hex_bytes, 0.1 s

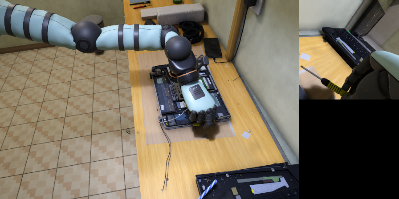R 125 545 408, 6 99 -11, 42 -13 -90, 4, tips 14 36 124, 21 55 125, 5 55 125, -12 43 56, -28 40 51. Base. Camera 610, -6 73 69, 100 8 0

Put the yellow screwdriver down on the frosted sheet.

79A8378558148318E0FFF800800800800800800800800800800800800800800800800800800
